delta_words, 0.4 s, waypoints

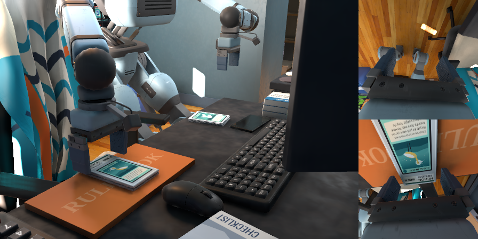R -153 302 648, 0 100 0, -52 0 -85, 94. L 187 248 1354, 0 100 0, -53 0 -85, 94. Camera 341, 0 33 94, 100 -1 0

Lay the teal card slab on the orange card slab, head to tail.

R right 7 up 63 near 5 tipaway 0 L right 0
